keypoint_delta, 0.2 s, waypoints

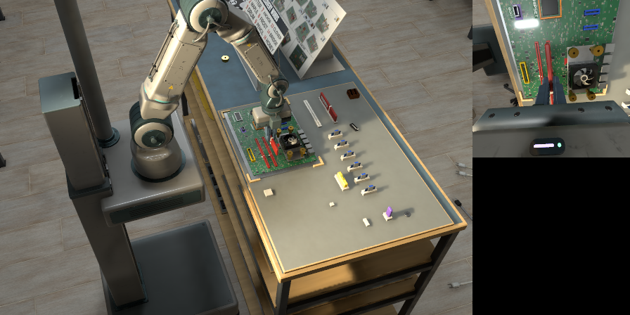R 103 1158 1108, 1 100 1, 96 -1 29, 6. Base. Camera 1257, 0 75 66, 100 1 0

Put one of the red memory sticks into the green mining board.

R500537500505499500494500496 B500500500
